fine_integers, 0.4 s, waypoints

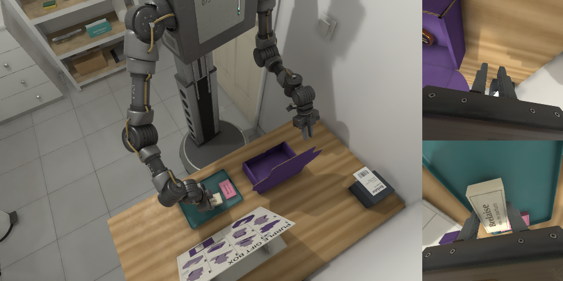R 479 -368 788, 10 29 -95, -94 33 0, 48. L 539 174 859, 50 -8 -86, 17 99 1, 20. Base. Camera 778 -505 1851, -44 27 -86, 61 79 -6
47874,-36769,78843,-16656,23421,2636,4761,53916,17412,85882,2189,26074,-516,1983,0,0,0

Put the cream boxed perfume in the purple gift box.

48471,-31549,84039,-11492,26063,1582,4380,53888,17429,85903,2186,26069,-518,1983,-10,0,0
